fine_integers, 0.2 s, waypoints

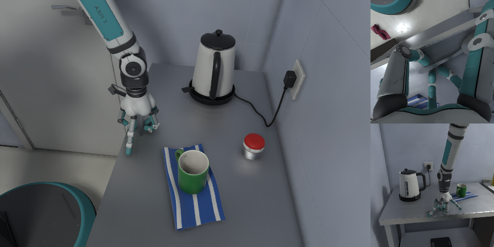R 519 -246 2, 0 0 -100, 84 -54 0, 26, tips 0 -21 132, 111 -36 131, 12 17 133, -12 17 132, -112 -36 129. Camera 243 -781 608, 47 53 -70, 77 -64 3
51944,-24566,174,-27521,-15128,-49,2562,0,-2091,13232,11136,-3621,13059,1223,1677,13255,-1230,1673,13236,-11249,-3626,12947

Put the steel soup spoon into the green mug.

51943,-24566,-226,-27523,-15133,-51,2585,0,-2084,13233,11299,-3708,12897,1253,1670,13252,-1249,1693,13254,-11275,-3639,12918
